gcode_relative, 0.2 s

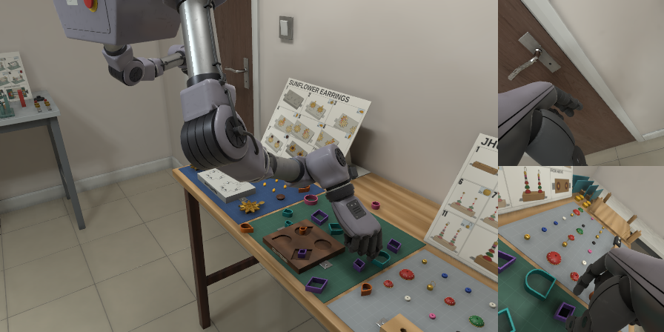R 192 -550 48, 0 0 -100, -20 -98 0, 16, tips 15 25 124, 22 68 126, 5 43 74, -11 40 66, -27 38 59. L 592 424 158, 0 0 -100, -100 0 0, 96, tips 15 12 123, 26 -105 124, 5 -106 125, -16 -106 122, -40 -102 103. Base. Camera -482 -837 614, 66 61 -44, 67 -74 -3

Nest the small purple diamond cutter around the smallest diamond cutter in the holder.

T1 G91 G1 X-1.1 Y-0.1 Z-10.4 A0.1 B0.5 C0.4 S15.5
